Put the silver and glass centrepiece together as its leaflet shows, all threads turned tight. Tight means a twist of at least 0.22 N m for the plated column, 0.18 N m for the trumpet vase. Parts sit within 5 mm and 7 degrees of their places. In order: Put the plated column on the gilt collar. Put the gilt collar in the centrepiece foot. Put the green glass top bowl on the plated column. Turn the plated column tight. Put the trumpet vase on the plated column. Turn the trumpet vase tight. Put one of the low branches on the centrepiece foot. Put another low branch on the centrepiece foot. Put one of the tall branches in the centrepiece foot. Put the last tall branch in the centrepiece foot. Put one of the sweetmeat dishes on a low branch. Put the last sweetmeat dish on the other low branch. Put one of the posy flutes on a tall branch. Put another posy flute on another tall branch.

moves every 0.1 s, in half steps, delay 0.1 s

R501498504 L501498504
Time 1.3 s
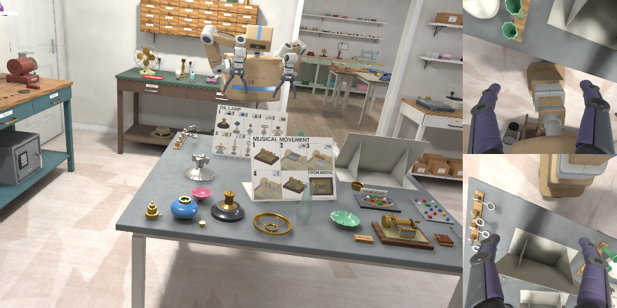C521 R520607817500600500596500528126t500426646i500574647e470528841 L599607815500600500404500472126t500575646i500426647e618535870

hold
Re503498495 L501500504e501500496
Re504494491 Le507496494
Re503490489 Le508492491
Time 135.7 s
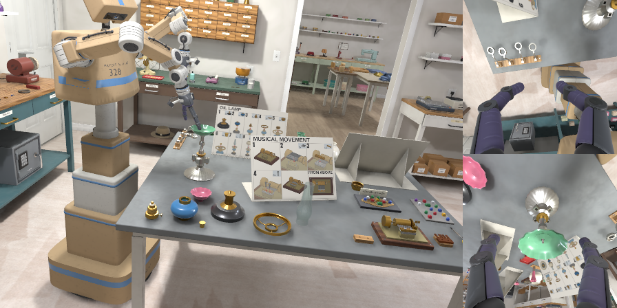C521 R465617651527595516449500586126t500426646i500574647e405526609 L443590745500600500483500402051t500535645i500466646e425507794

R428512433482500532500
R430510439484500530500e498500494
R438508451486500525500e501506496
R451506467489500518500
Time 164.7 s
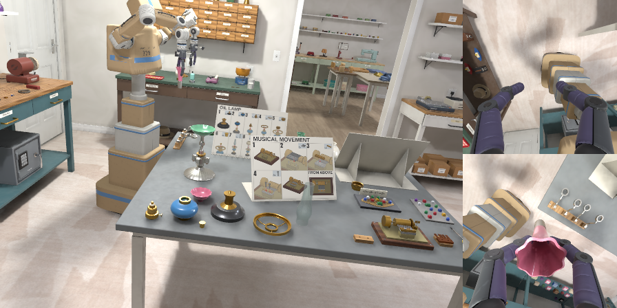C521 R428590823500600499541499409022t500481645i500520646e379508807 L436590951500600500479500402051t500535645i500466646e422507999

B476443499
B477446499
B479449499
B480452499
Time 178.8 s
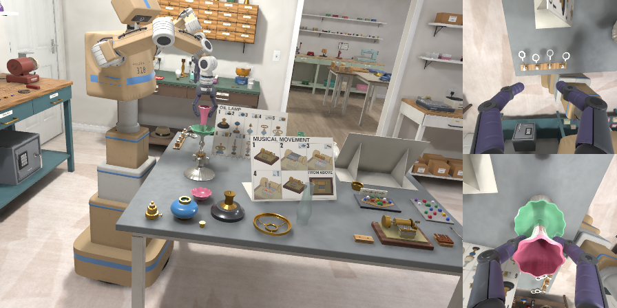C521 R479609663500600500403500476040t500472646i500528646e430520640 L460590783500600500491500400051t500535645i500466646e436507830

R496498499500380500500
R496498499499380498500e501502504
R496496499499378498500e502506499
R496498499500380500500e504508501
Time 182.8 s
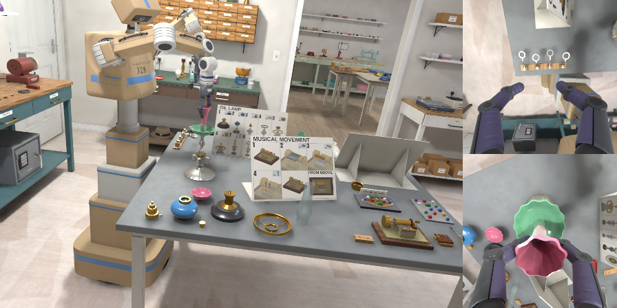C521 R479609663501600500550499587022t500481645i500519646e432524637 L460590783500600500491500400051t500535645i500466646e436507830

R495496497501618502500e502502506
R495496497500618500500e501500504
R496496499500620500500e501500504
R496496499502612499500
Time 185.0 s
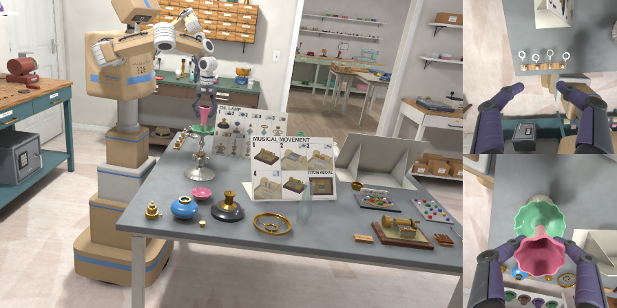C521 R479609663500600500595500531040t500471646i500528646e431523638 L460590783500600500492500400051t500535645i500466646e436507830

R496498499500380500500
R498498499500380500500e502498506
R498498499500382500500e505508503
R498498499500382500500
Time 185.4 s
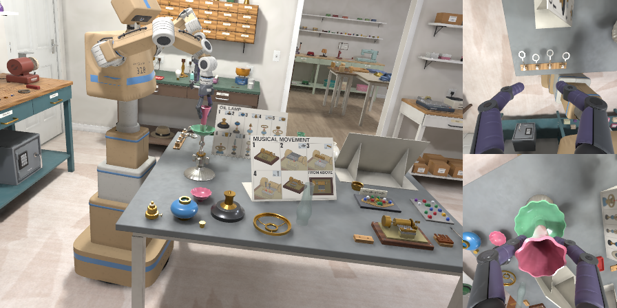C521 R479609663500600500539500592040t500471646i500528646e430520640 L460590783500600500492500400051t500535645i500466646e436507830

R496498499500382500500e502502506
R496496499499382498500e502504501
R496498499499380498500e502506499
R497498497500380500500
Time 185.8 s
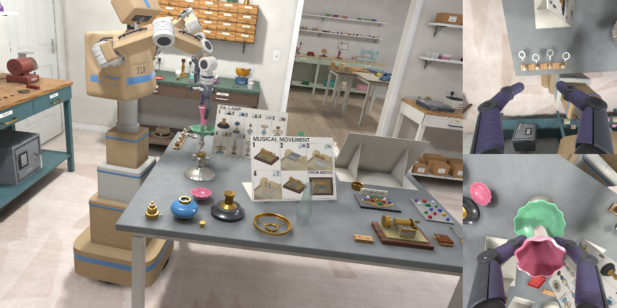C521 R479609663500600500456500590040t500471646i500528646e430520640 L460590783500600500491500400051t500535645i500466646e436507830

R497498497500380500500e502502506
R498496499499382498500e502504501
R496498499499380498500e504506501
R496498499500382500500
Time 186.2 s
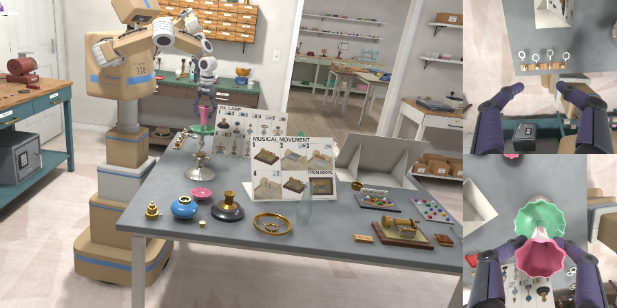C521 R479609663500600500403500524040t500471646i500528646e430520640 L460590783500600500491500400051t500535645i500466646e436507830

R496498499500382500500e504504505
R498498499499380498500e502506501
R498498499499380498500e502506501
R497498497500380500500e501502504
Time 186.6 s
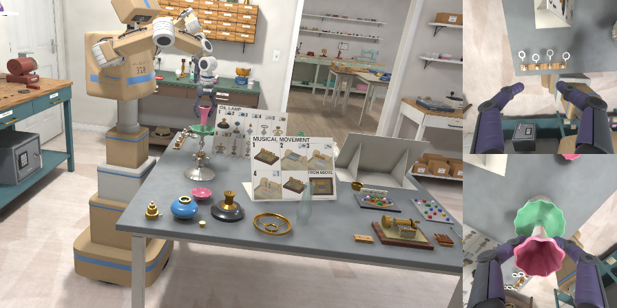C521 R479609663500600500418500443040t500471646i500528646e430520640 L460590783500600500491500400051t500535645i500466646e436507830

R496496499500380500500e503504503
R496498499499380498500e502504501
R496498499499380498500
R498498499500382500500
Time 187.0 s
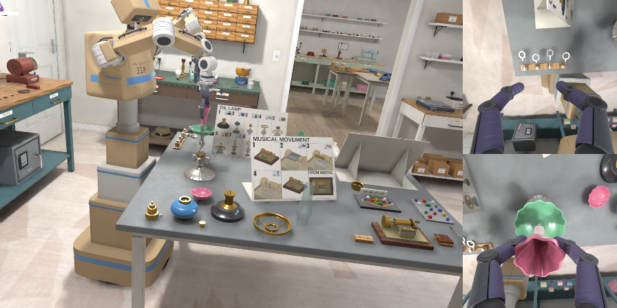C521 R479609663500600500491500400040t500471646i500528646e430520640 L460590783500600500491500400051t500535645i500466646e436507830

R498496499500390500500
R498496499500428500500
hold
hold
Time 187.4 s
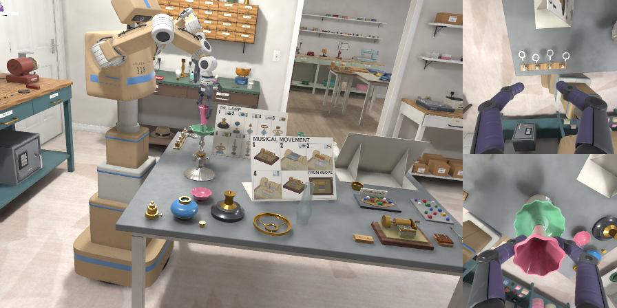C521 R479609663500600500559500419040t500471646i500528646e429517642 L460590783500600500491500400051t500535645i500466646e436507830

hold
Rt500511500i500489500
R496498499502502499500
Rt500511500i500489500
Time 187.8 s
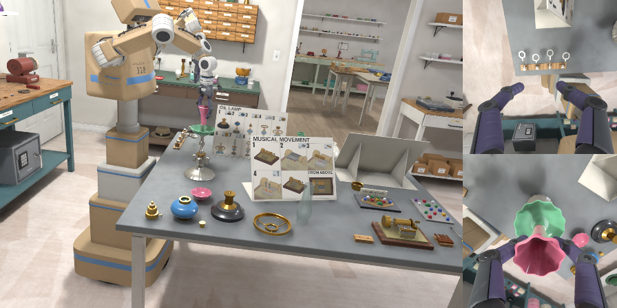C521 R479609663500600500560500420030t500477646i500523646e429517642 L460590783500600500491500400051t500535645i500466646e436507830

Rt500504498i500493497
Rt500514493i500478489
R497500497500508500500t500524487i500465480
R498498499500546500500t500525488
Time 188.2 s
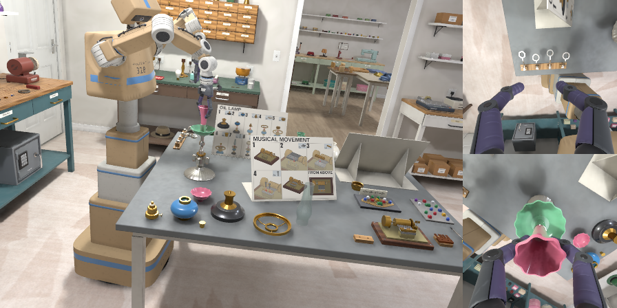C521 R479609663500600501559501419023t500479645i500519645e429517641 L460590783500600500492500400051t500535645i500466646e436507830

R498496499500590500500t500527488i500464481
R497496497500614500500
R497496497500620500500
R497496497500620500500
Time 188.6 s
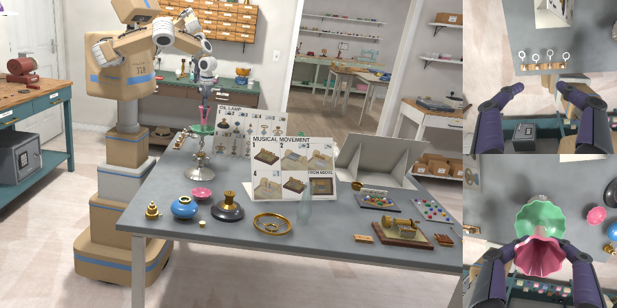C521 R479609663500600501500501400022t500480645i500518645e430520640 L460590783500600500491500400051t500535645i500466646e436507830

R497496497500618500500
R497496497500618500500
R497496497501620502500e507514504
R497496497501618502500e504504507
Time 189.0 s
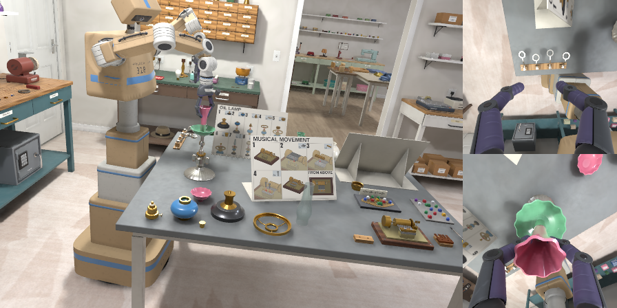C521 R479609663501600501424501435022t500480645i500519645e432524637 L460590783500600500492500400051t500535645i500466646e436507830

R497496497500618500500e502500506
R496496495500620500500e502500506
R496496495501620502500e502500508
R496496495501620502500e502500508
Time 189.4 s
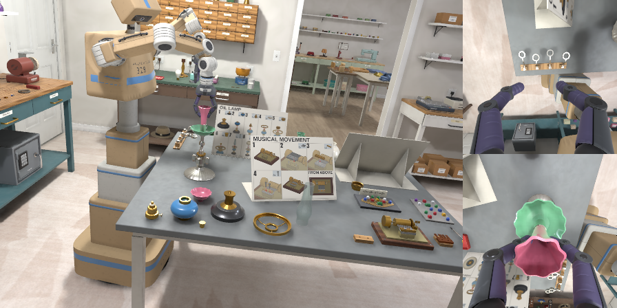C521 R479609663501600501401500516022t500480645i500519646e432525637 L460590783500600500491500400051t500535645i500466646e436507830

R494498495500618500500
R494498495500618500500e504504505
R494496495501620502500e500496508
R494496495501618502500e502500508
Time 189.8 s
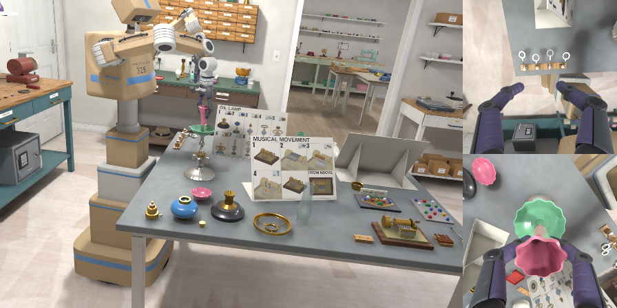C521 R479609663501600501447500585022t500481645i500520646e432525637 L460590783500600500491500400051t500535645i500466646e436507830

R495498497501620502500e502502506
R493498498500622500500e502500506
R493496498500620500500e501500504
R495496497501620502500e504506505
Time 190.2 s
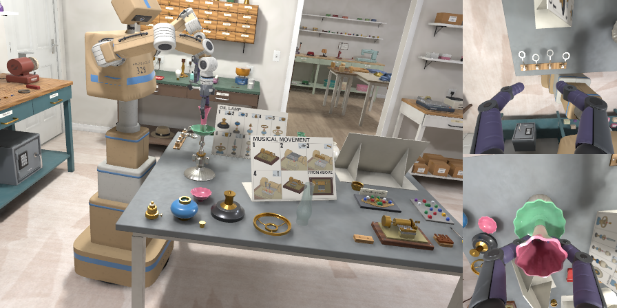C521 R479609663501600500530499595022t500481645i500520646e432524637 L460590783500600500491500400051t500535645i500466646e436507830

R495498497501620502500e502502506
R496498499500620500500e502500506
R496496499500620500500e501502504
R496496499502618499500e503504503
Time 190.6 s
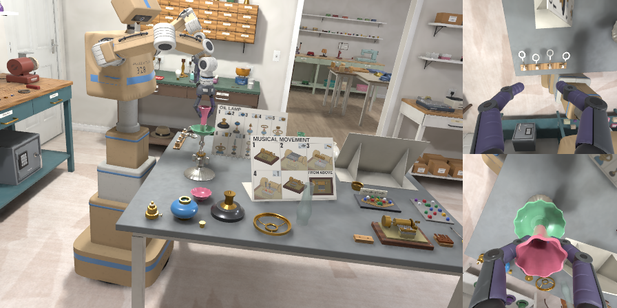C521 R479609663500600500592500540022t500481645i500520646e432524638 L460590783500600500491500400051t500535645i500466646e436507830

R496498499502612499500
R498496499500570500500
R497496497500528500500
hold
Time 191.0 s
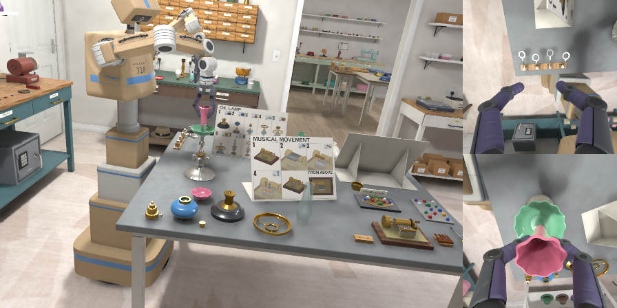C521 R479609663500600500597500478022t500481645i500519646e432526637 L460590783500600500491500400051t500535645i500466646e436507830

hold
R497498497500500500500t500519492i500471486
Rt500507498i500489497
Rt500499500i500501500
Rt500497500i500503500
R496498499t500496500i500505500
Rt500494500i500507500
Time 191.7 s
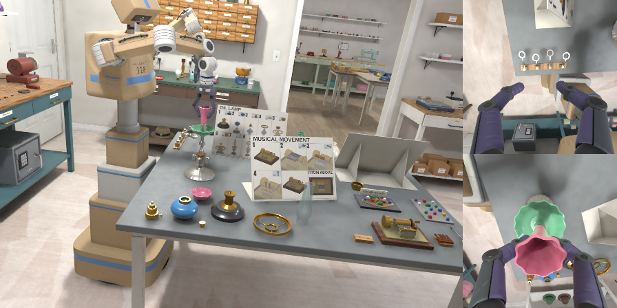C521 R479609663500600500597500477027t500478646i500521646e432526637 L460590783500600500492500400051t500535645i500466646e436507830

hold
Ri500503500
R498498499500492500500
R498498499500454500500e496486509
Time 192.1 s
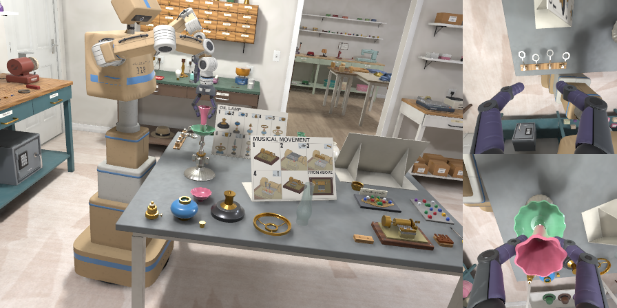C521 R479609663500600500597500477039t500472646i500528646e432526637 L460590783500600500491500400051t500535645i500466646e436507830

R496498499500412500500
R496496499500390500500
R498496499500386500500
R498498499499384498500
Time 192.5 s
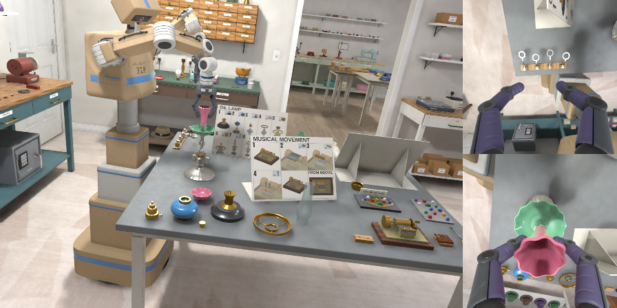C521 R479609663500600500596500528039t500472646i500528646e431523638 L460590783500600500491500400051t500535645i500466646e436507830

R496498499501386498500
R495498497500386500500e502500506
R495496497500386500500
R498498499500386500500e503506503
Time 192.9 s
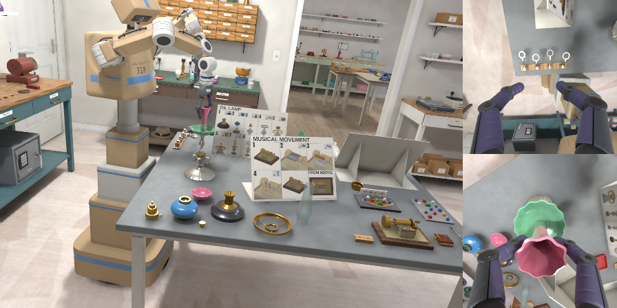C521 R479609663500600500544499590039t500472646i500528646e430520639 L460590783500600500492500400051t500535645i500466646e436507830

R498498499499384498500e503504503
R496498499499386498500e503504503
R496496499499384498500
R498496499500388500500e502502506
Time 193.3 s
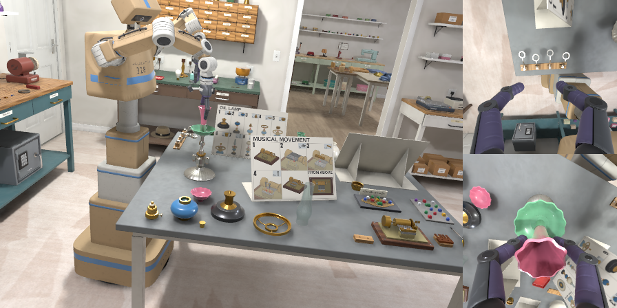C521 R479609663500600501462500592039t500472646i500528646e430520639 L460590783500600500491500400051t500535645i500466646e436507830

R498498499500384500500e506508505
R496500499500386500500e505508503
R496498499499384498500e503504503
R496498499499386498500e501502504
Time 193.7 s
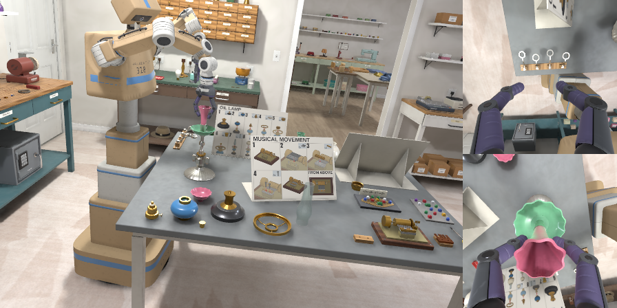C521 R479609663500600501406500535039t500472646i500528646e431520639 L460590783500600500491500400051t500535645i500466646e436507830

R498496499499386498500e503504503
R498496499499384498500e503504503
R498498499499384498500e503504503
R495498497500384500500e501502504
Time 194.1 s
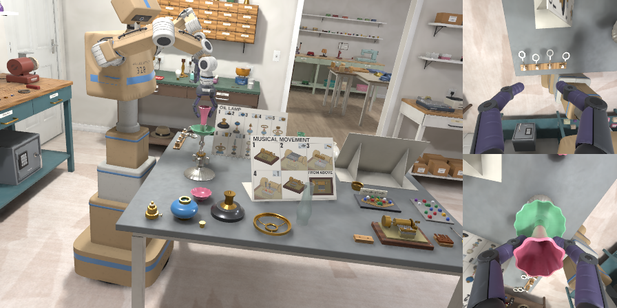C521 R479609663500600501411501455039t500472646i500528646e431520639 L460590783500600500491500400051t500535645i500466646e436507830

R495498497500396500500
R498498499499432498500e502500506
R498498501499472498500
R496498499
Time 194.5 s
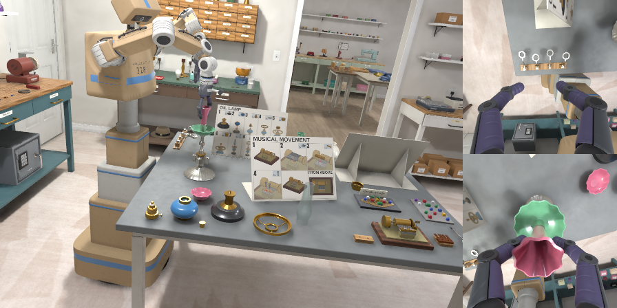C521 R479609663500600500461501408039t500472646i500528646e430519640 L460590783500600500492500400051t500535645i500466646e436507830

hold
hold
Rt500505500i500495500
R498498499500502500500t500511500i500489500
Rt500511500i500489500
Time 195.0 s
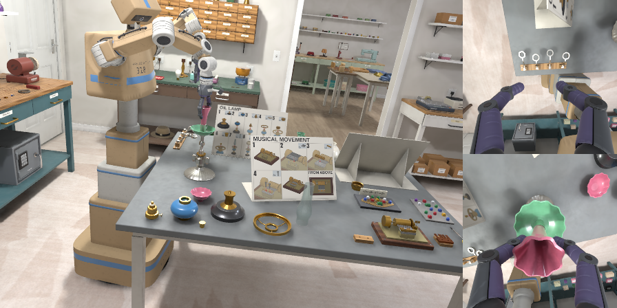C521 R479609663501600500463501407037t500473646i500527646e430519640 L460590783500600500491500400051t500535645i500466646e436507830

Rt500501499i500497499
Rt500509496i500487494
R497498497500508500500t500519491i500472486
R498496499500542500500t500526488i500465481
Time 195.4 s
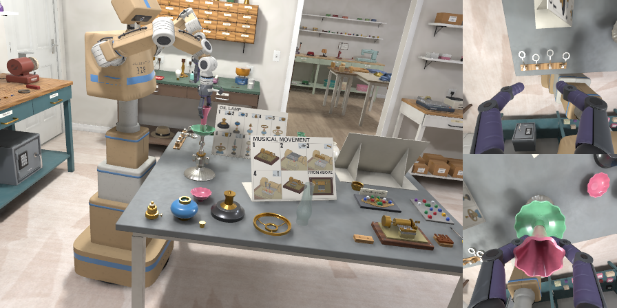C521 R479609663500600500462500407025t500478646i500520646e430520640 L460590783500600500492500400051t500535645i500466646e436507830

R498496499500580500500i500467482
R497496497500600500500t500527488i500465481
R497496497500606500500t500526488
R497496497500608500500
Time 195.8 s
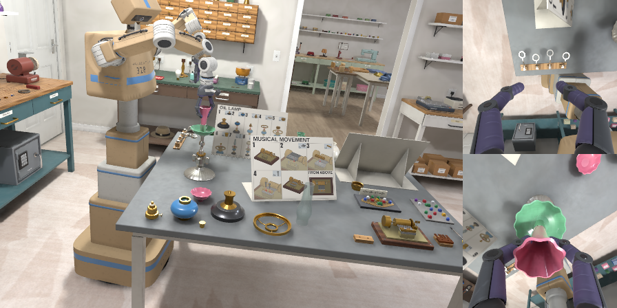C521 R479609663500600500424500436022t500480645i500518645e431522639 L460590783500600500491500400051t500535645i500466646e436507830

R495496497500608500500e504510501
R495496497500606500500e501500504
R497496497500606500500
R497496497501606502500e502504506
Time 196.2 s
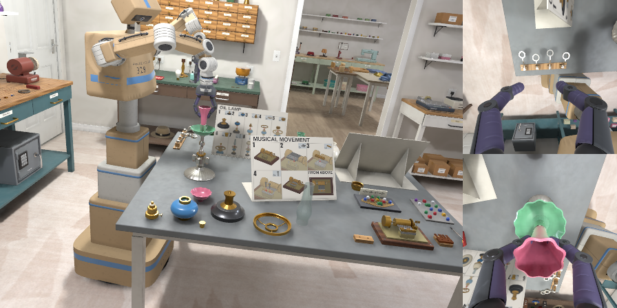C521 R479610663500600500400500508022t500480645i500519645e432525638 L460590783500600500492500400051t500535645i500466646e436506830

R497496497500606500500e500498506
R497496497500608500500e500496506
R495496497500608500500e499496504
R495496497500608500500
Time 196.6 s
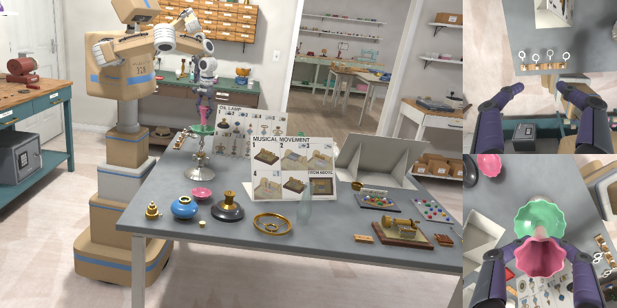C521 R479610663500600500434500575022t500481645i500519645e432525638 L460590783500600500491500400051t500535645i500466646e436507830

R495496497500608500500e503504503
R497496497502606499500e502498506
R497496497500604500500
R495494497500602500500e502500506
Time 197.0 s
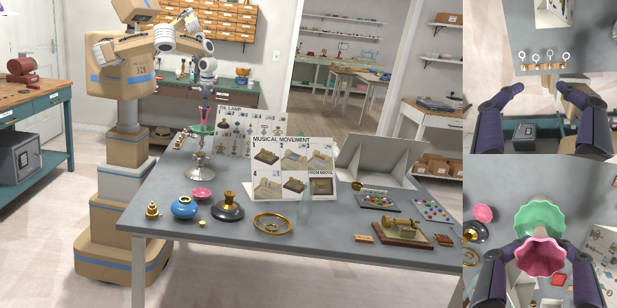C521 R479610663500600500506500600022t500481645i500519645e432525637 L460590783500600500491500400051t500535645i500466646e436507830

R497496497500596500500
R497496497500584500500e500496506
R497494497502570499500
R497494497500554500500
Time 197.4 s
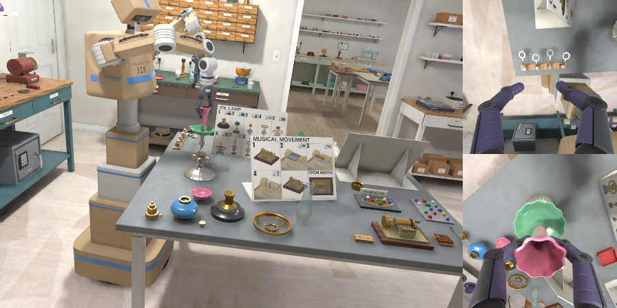C521 R479610663500600500567500574022t500481645i500519646e432525638 L460590783500600500492500400051t500535645i500466646e436507830

R497496497500540500500e502502506
R497496497500524500500
hold
hold
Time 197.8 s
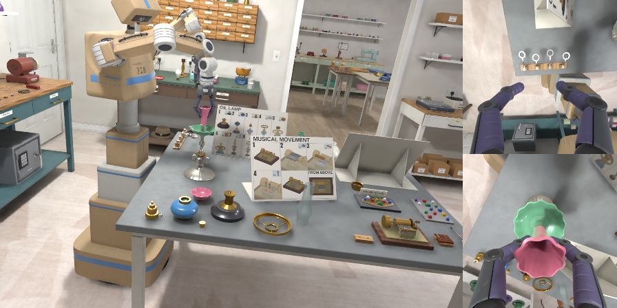C521 R479610663500600500586500551022t500481645i500519646e432525638 L460590783500600500491500400051t500535645i500466646e436507830

R497496497500522500500
R497496497500538500500e502500506
R497494497500530500500
hold
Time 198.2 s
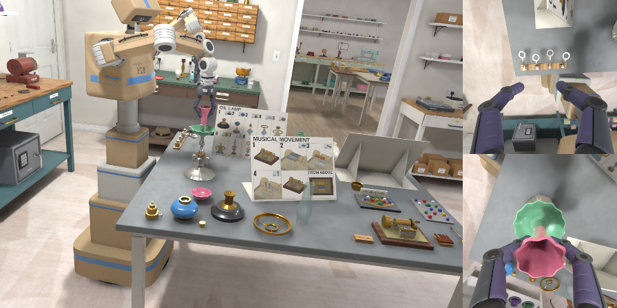C521 R479610663500600500592500540022t500481645i500519646e432525638 L460590783500600500491500400051t500535645i500466646e436507830

hold
R495496497500504500500t500519492i500471487 L494522508499500504500t500497500i500503500
R495496497500506500500t500507498i500489497 L490550517497500511500t500494499i500510498
Rt500499500i500501500 L488576529494502516500t500497500i500503500
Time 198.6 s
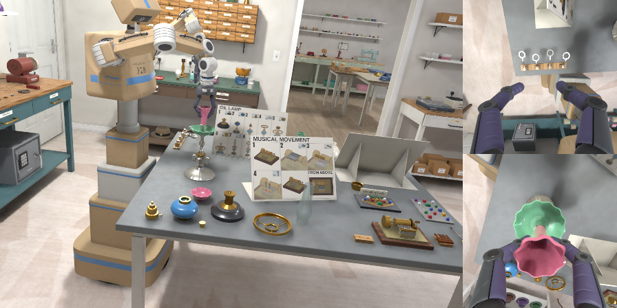C521 R479610663500600501593500536023t500481645i500520646e432525638 L459592783499600500492500400050t500534645i500467646e437508831

R498494499t500497500i500502500 L485588534495502518500t500492499i500512498
R496490499t500495500i500504500 L482598537494502521500t500501501i500497501
R496484499500500500500t500482500i500516500 L483596536494502521500
R496476499t500474500i500526499 L484596538494500521500e520578519
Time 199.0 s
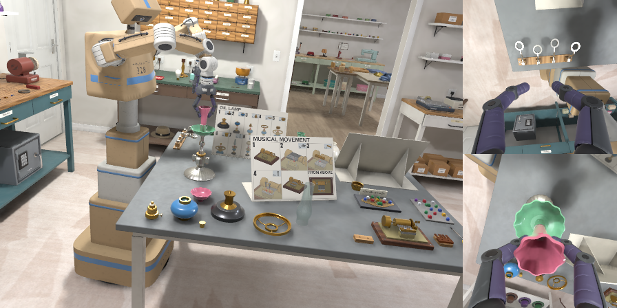C521 R479609663500600500594500534030t500477646i500523646e432524638 L457611790485599496491494401035t500527645i500476645e442521837

R496468499t500481500i500520500 L483598536494500521500e519584515
R496458499e490470515 L483598536495502518500e515584510
R495448497e487464518 L484600538495502518500e516582504
R488440493e485462513 L483598536493502519500e515578496
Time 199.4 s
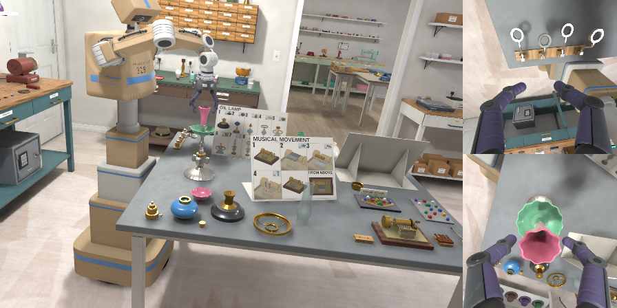C521 R479603663500600500594500534076t500453646i500546647e430520639 L453632798469595492491489401044t500531646i500470646e445538840

R478438488e478460502 L483596536494500521500e516574485
R453446476e462456471 L483598536494500521500e518578476
R427458463e452460441 L485596534495502518500e518580468
R412478455e447474426 L485578521497502511500
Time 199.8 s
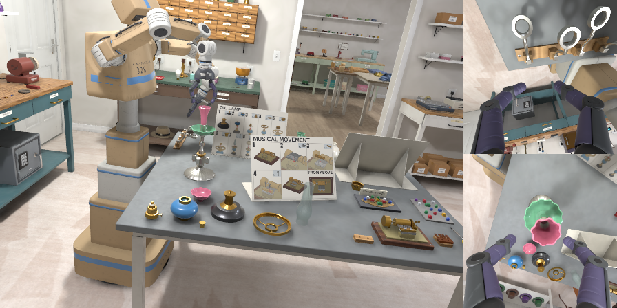C521 R475591660501600500594499534077t500453646i500547647e424511636 L450653806454588487493482402045t500531646i500470646e448554838

R407492454e442478429 L486558510497500505500
R404502457e441484432 L488538503
R401508462e443494433 L492524500
R402510464e444506435 L496510499
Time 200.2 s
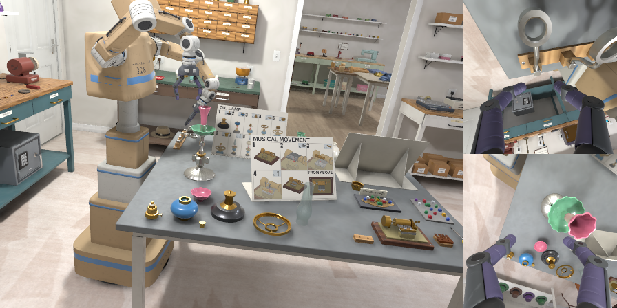C521 R457588651501600500594499534077t500453646i500547647e411505620 L447667809448584485494479402045t500531646i500470646e450565833

R406508465e443510442
R422506469e451510454
R443504475
R469502486
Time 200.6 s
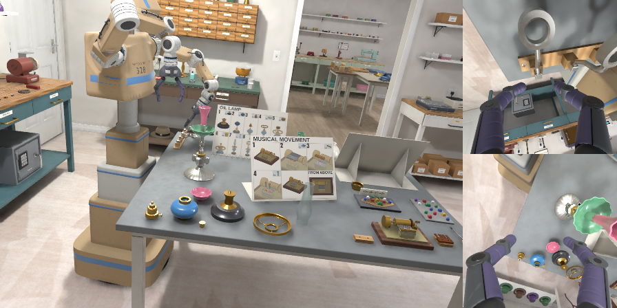C521 R439590644501600500594499534077t500453646i500547647e399506607 L447669809449585485493479402045t500531646i500470646e450566833

hold
hold
hold
hold
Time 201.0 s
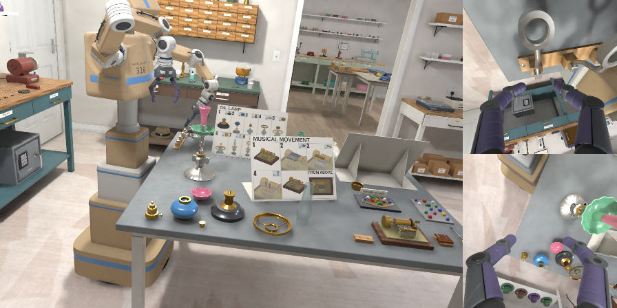C521 R435591642500600500594500534077t500453646i500547647e397507605 L447669809449585485493479402045t500531646i500470646e450566833

hold
L497496497
L498496494
hold
hold
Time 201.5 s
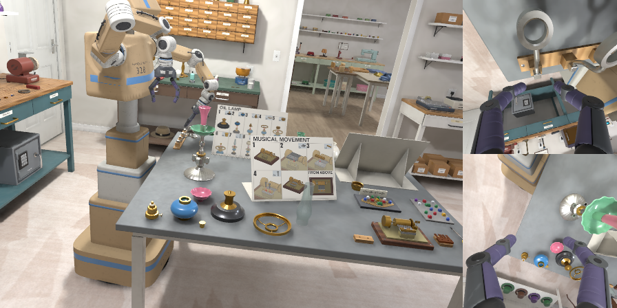C521 R435591642500600500594500534077t500453646i500547647e397507605 L447669809449585485493479402045t500531646i500470646e450566833

hold
L494508500t500495500i500505500
L492518500
L491522498t500495500
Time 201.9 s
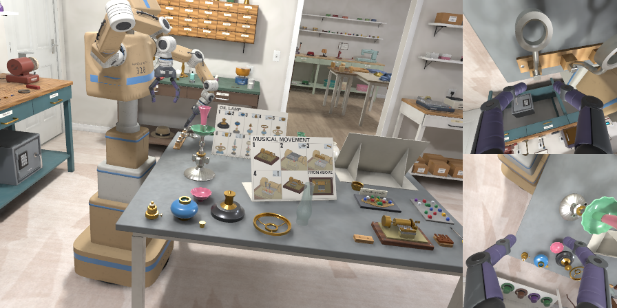C521 R435591642500600500594500534077t500453646i500547647e397507605 L446670808449585485493479402040t500528646i500472646e450566833

L493520498t500495500i500504500
L493520498i500504500
L492520500t500494499i500509498
L494512500t500499500i500502500
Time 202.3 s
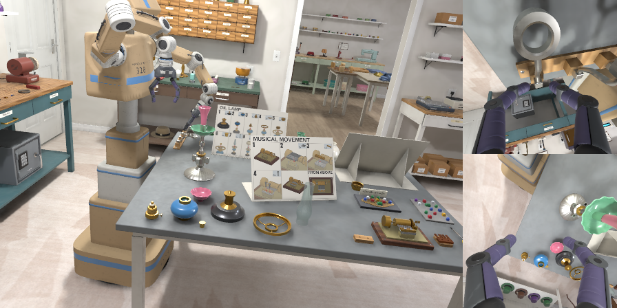C521 R435591642500600500594500534077t500453646i500547647e397507605 L445675808449585485493479402029t500523646i500477646e450570831

Lt500492498i500511497
Lt500502500i500498501
Lt500503501
Lt500498501i500496501
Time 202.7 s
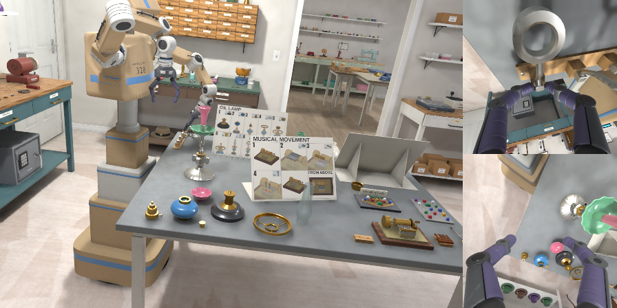C521 R435591642500600500594500534077t500453646i500547647e397507605 L445676808449585485493479402021t500519645i500482645e450571830

Lt500497501i500498501
Lt500495500
Lt500495500
Lt500495500
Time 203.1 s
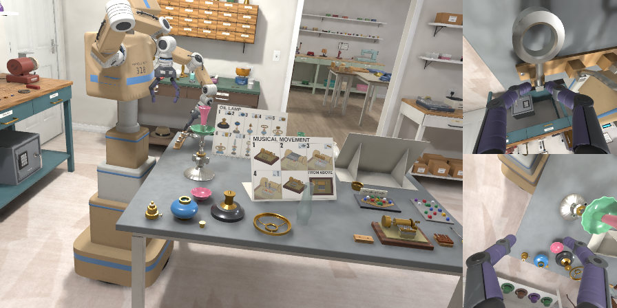C521 R435591642500600500594500534077t500453646i500547647e397507605 L445676808449585485493479402021t500516646i500479647e450571830

Lt500495500
Lt500498499i500504499
Lt500490495i500517494
Lt500481490i500529486
